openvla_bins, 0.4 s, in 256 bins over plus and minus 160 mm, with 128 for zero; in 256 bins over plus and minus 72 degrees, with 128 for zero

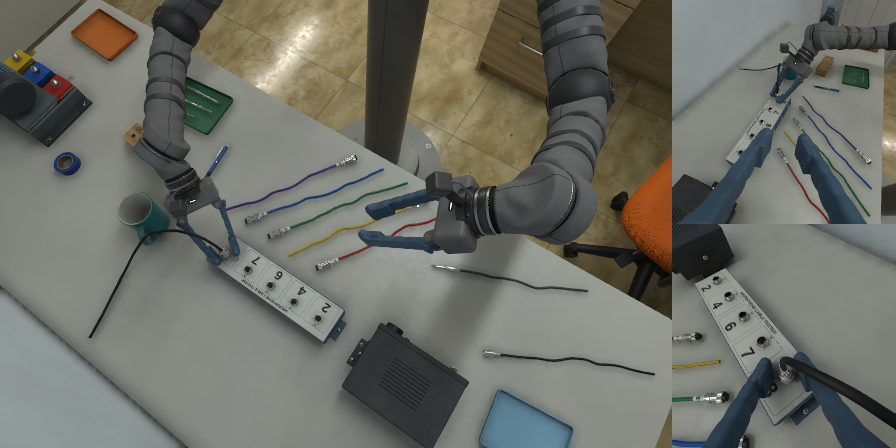R -239 62 879, 35 82 44, -89 44 -11, 27. L 60 1 640, -76 10 64, 26 -86 44, 30. Camera 897, -5 -34 -94

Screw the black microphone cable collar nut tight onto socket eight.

128 129 129 131 144 174 25 128 128 128 128 128 128 62
